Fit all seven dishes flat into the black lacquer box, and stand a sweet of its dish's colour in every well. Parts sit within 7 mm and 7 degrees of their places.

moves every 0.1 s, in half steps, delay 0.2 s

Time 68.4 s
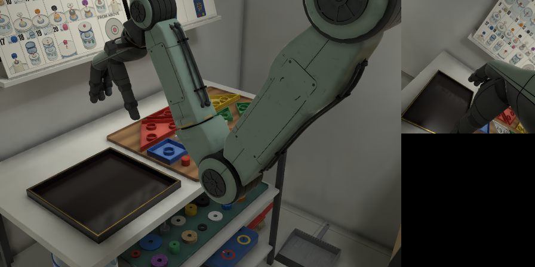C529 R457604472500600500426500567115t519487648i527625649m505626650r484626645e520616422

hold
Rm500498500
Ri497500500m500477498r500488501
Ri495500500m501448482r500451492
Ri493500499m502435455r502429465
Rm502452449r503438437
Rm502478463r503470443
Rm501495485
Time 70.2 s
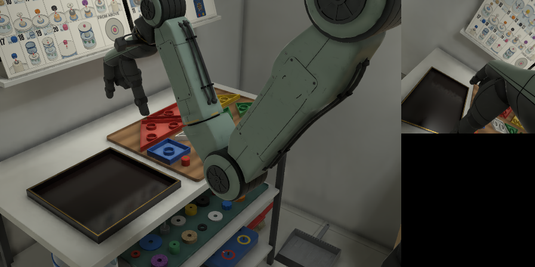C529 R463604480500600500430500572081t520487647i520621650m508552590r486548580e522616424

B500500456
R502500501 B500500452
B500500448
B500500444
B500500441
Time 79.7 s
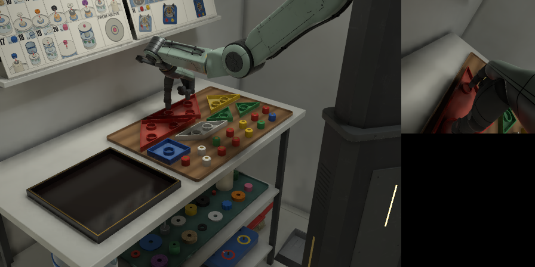C529 R484668621500600500562500579060t520502649i519610650m508552590r486548580e535599540

R504524502
R502526501
R500522500
R500514500
R500508500
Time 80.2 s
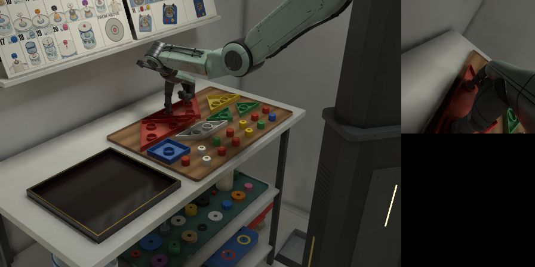C529 R484673621500600500562500579060t520502649i519610650m508552590r486548580e535598541

hold
Ri501499500
Rt500507501i501492501m500500498r500500498
Rt500514501i501485501m500499496r500500496
Rt500519500i501480500
Rt500517499i501482499m500500496r500500496
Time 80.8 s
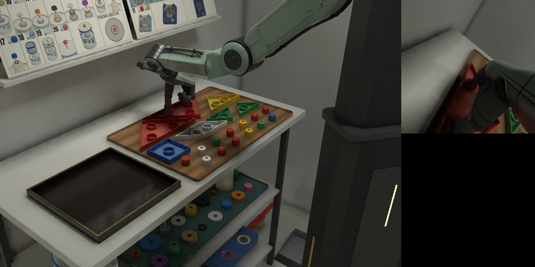C529 R484674621499600500562500579060t520502649i519609650m508552589r486548580e534598541

R501504498498500499500t501517499i502483499m500500496r500500497
R503488499t501519499i502482499m500500496r500500497
R502470496498498499500t501520498i502481498m500500496r500501497
R497458485500490500500m500500496r500501497
R493456469500480500500
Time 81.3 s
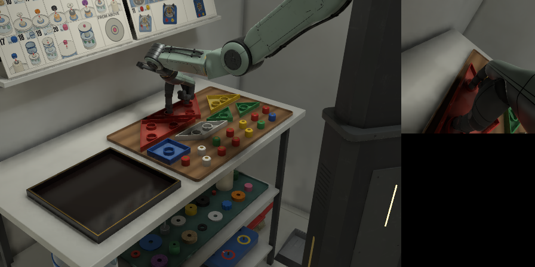C529 R485673621500600500562500579049t520509649i520602650m508552583r486548574e535598541

R493466453500472500500m500500496r500501497
R491480439498462499500
R489492426499456497500
R486498418499450497500m500502499r500501498
R486500414498446499500
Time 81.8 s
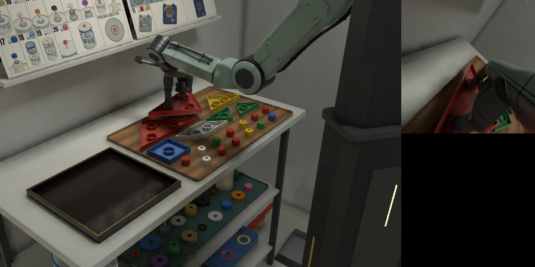C529 R483664611500600500543500590049t520509649i520601650m508552577r486550570e543609531

R486500414500446500500
R486500414500446500500
R484500413498444499500
R484500410498444499500
R485500411498446499500
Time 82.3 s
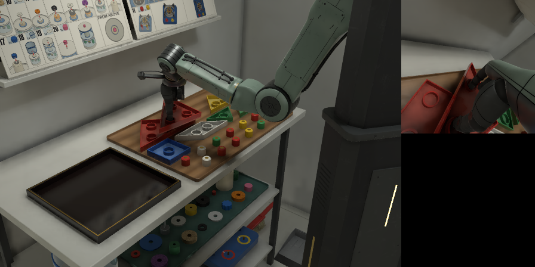C529 R479663587502600501493499600050t520509649i520601650m508554576r486551568e558621514

R485502411498446499500
R484502410498444499500
R484500413498444499500
R484500413500444500500
R484500413500446500500
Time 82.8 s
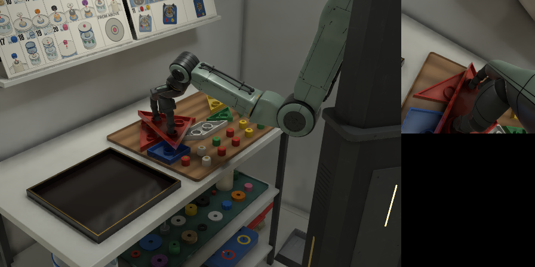C529 R475664562503600502442500582050t520509649i520601650m508554576r486551568e571625505

R485500411498446499500
R484500410498444499500
R483502412497444501500
R483500412497444501500
R485500411498446499500
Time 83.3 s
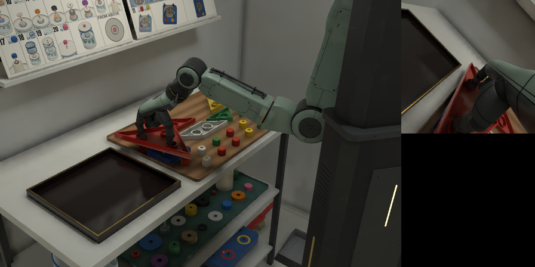C529 R471663537502600505409500541050t520509649i520601650m508554576r486551568e578627500

R485500411498446499500
R485500411498444499500
R485500411498444499500
R483500412499446502500
R483500412499446502500
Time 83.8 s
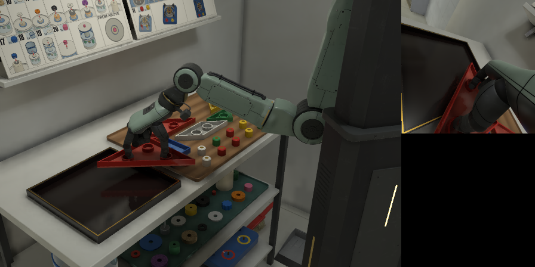C529 R466663513500600506401500488050t520509649i520601650m508554576r486551568e577627499

R485500411498444499500
R484500413498444499500
R485500420498450499500
R488502433498458499500
R492506455497472501500
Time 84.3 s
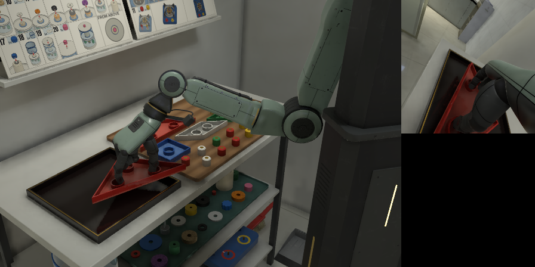C529 R462664488496600506421501439050t520509649i520601650m508554576r486551568e569625498

R495510475497484501500
R497508489
R499502497498498499500
hold
R500498500
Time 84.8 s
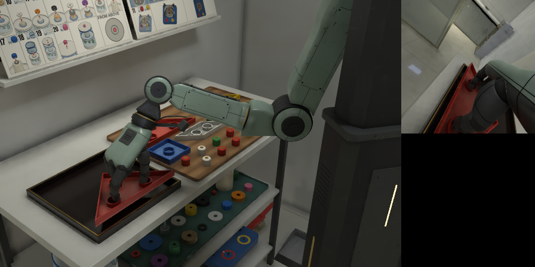C529 R460666477494600505438500422050t520509649i520601650m508554576r486551568e563624497

hold
R502500496496500503500
R503502495493500505500
R502504496493500505500
R503506499495500506500
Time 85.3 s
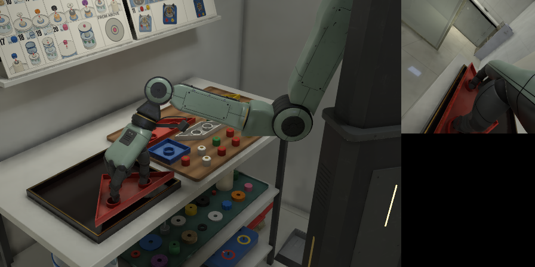C529 R460666476493600502438498421050t520509649i520601650m508554576r486551568e563624497

R502510501495500504500
R502514501496500503500
R502516501
R504514502
R508508502
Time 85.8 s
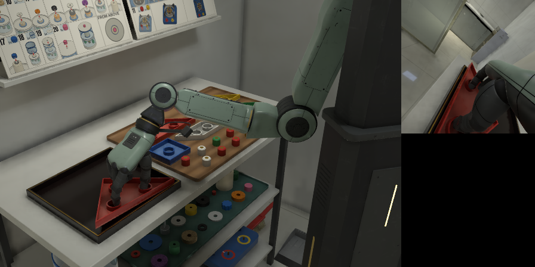C529 R460669476490599498438492422050t520509649i520601650m508554576r486551568e566625498

R510504503
R506502501
R502502501
R500504500504500497500
R499508497507500495500
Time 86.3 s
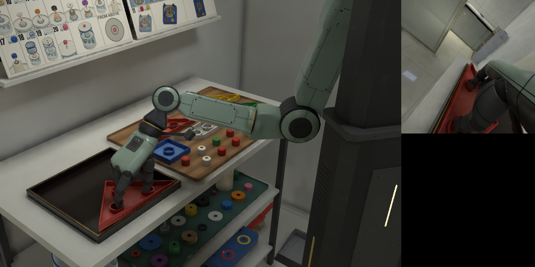C529 R462671476489599498438492422050t520509649i520601650m508554576r486551568e568625498

R498508495510500494500
R498508495508500493500
R500508496505500496500
R501506498
hold
